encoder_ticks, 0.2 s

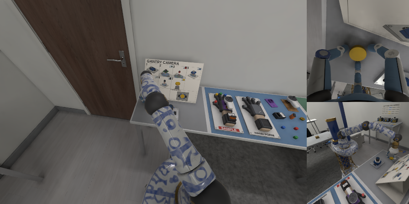R joints -41 68 -30 51 30 67 117, 612 300 15, 0 0 -100, -19 -98 0, 55, tips 0 -35 147, 31 18 147, -31 18 147. Torso joints 528. Base. Camera 17 163 727, 65 10 -76, 15 -99 0
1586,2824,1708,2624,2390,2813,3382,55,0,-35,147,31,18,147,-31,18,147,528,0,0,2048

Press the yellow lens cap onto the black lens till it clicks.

1586,2824,1708,2623,2390,2813,3381,45,0,-29,147,26,15,147,-27,15,147,528,0,0,2048
